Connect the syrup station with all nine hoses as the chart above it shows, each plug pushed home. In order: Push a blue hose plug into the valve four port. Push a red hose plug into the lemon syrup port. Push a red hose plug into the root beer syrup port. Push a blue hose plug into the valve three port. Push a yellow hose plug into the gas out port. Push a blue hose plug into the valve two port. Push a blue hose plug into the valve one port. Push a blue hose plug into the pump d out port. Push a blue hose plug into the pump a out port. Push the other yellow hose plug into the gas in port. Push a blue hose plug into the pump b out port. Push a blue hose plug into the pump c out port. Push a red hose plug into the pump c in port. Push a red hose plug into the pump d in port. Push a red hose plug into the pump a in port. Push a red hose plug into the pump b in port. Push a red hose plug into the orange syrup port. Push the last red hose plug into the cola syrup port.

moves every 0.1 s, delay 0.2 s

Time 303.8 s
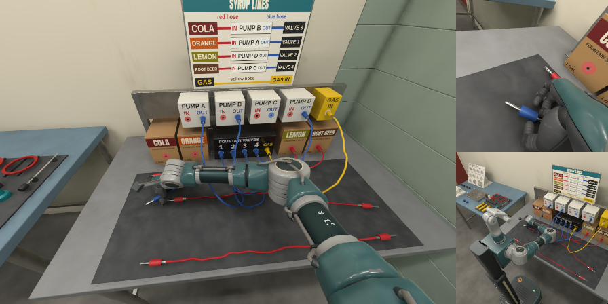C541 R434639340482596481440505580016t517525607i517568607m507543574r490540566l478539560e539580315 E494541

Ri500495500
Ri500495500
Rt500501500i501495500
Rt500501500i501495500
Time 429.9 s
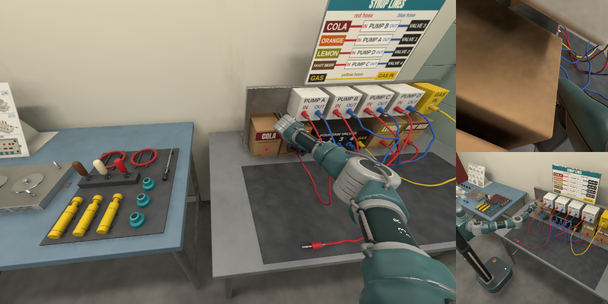C541 R581631399499598520600500507003t516534605i518560609m506546563r490543556l478541551e578574307 E494541

Rt501506498i501493497
Rt500499500i500500501
Rt500499500i500501500
Rt500498500i500501499
Rt499498500i500501499
Rt499494501i499506499m500499502r500499501l500499501
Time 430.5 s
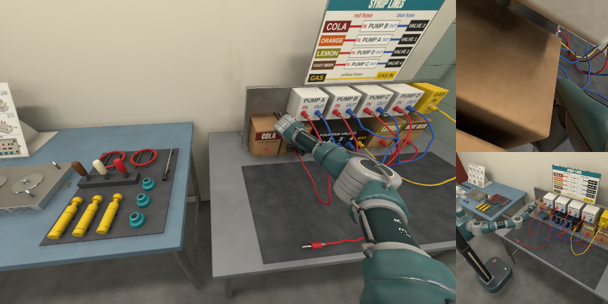C541 R581631399499598520600500507007t516532606i518562609m506546563r490543556l478541551e579574307 E494541

Rt500490501i499509499m500499505r500500503l500499504
Rt500490501i499506499m500499506r500499504l500499503
Rt501496500m500500506r500498507l501499506
R499499498t501502500m500500506
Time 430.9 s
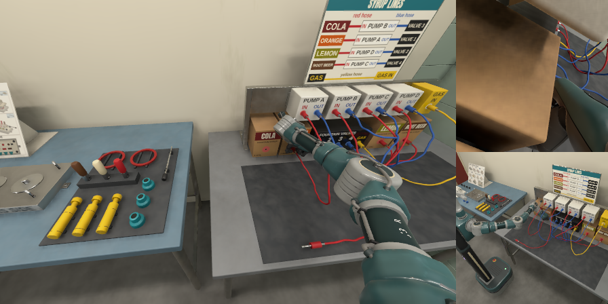C541 R582632399499598520600500507020t516522607i517570608m506544568r490542559l478540554e579574307 E494541

R499492492m500499505r500499504l501499504
R500484484r500500502
R502477473m500500502r500500502
R503475464e536490478
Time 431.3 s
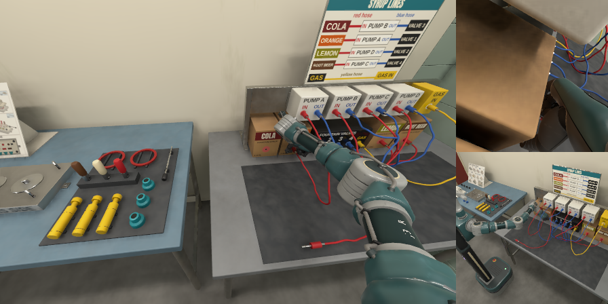C541 R582628396499598520600500507017t517524607i517569608m506543573r490540564l479539559e583573305 E494541

R504475455e539487474
R504476450
R504478447500496501500
R504481448500492501500
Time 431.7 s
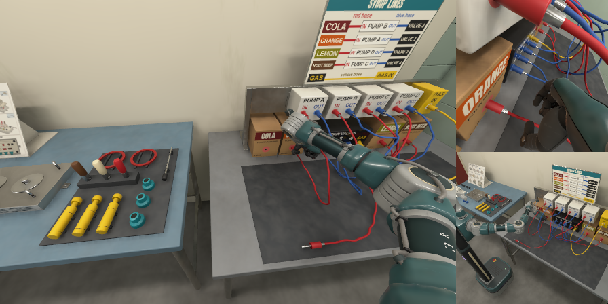C541 R584618379499598521600499507017t517525607i517569608m506544574r490540566l479539559e599568294 E494541

R504485452499487501500
R503490457499483500500
R502495464500481500500
R501498471500480501500
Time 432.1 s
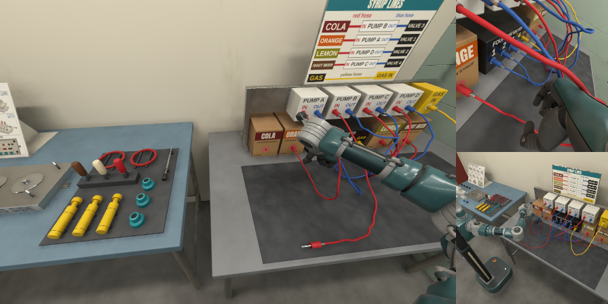C541 R585611359495598521597500524017t517525607i517569608m506544574r490540566l479539559e614565277 E494541

R500500476500480501500
R500500478500480501500
R500501478501481501500
R500501478501481501500
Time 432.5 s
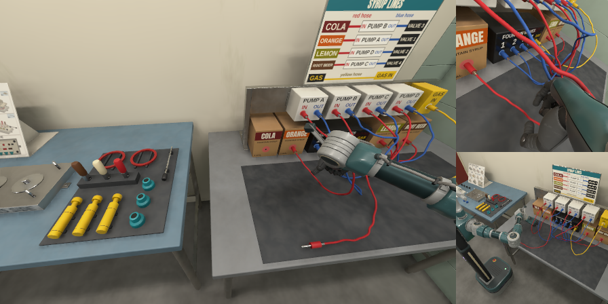C541 R585611349488598518586501551017t517525607i517569608m506544574r490540566l479539559e621561261 E494541

R499501478501481500500
R498501477500481500500
R497501476500480501500
R497500476501480501500
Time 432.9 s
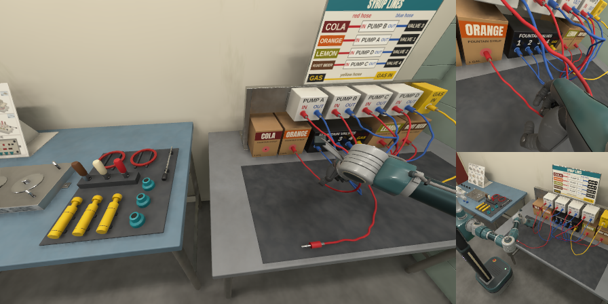C541 R585611340483597515569501573017t517525607i517569608m506544574r490540566l479539559e625556247 E494541

R496500475501481501500
R495501475501481501500e500489465
R494501474501481501500
R494501473501481500500
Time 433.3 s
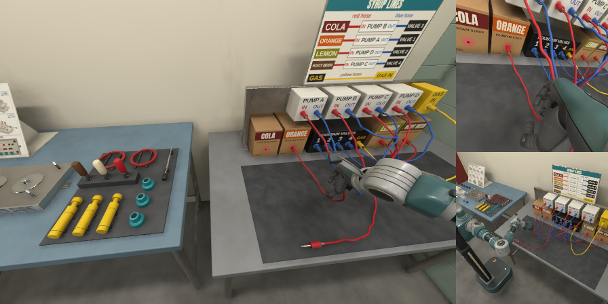C541 R583611328478597510542501591017t517525607i517569608m506544574r490540566l479539559e626550232 E494541

R493503469500480500500
R493506466500480501500
R493510461500481501500e491482465
R493514455500482500500e488481465
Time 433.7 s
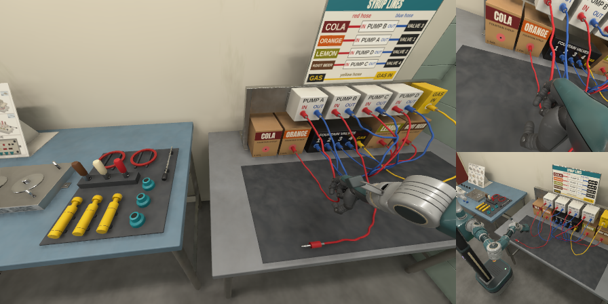C541 R581612316475597504518501598017t517525607i517569608m506544574r490540566l479539559e624544219 E494541

R493520452500485500500
R493525455500489500500
R495527471500493501500
R497525487
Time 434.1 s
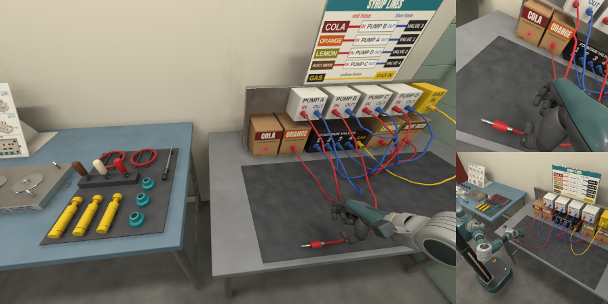C541 R578619297474597499497500600017t517525607i517569608m506544574r490540566l479539559e619535206 E494541

R498517497
hold
hold
R499501500
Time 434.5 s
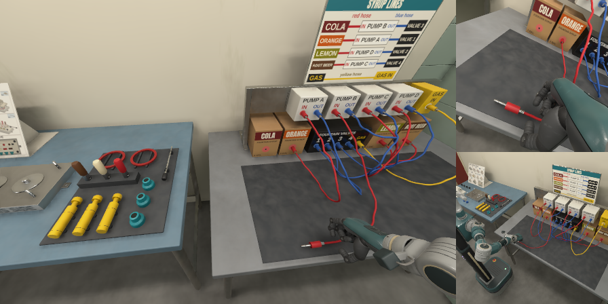C541 R578626294474596499494500600017t517525607i517569608m506544574r490540566l479539559e620536206 E494541

R497503501499499499500
R486513507497497499500
R476524513496495499500
R479531512496495499500
R487530507
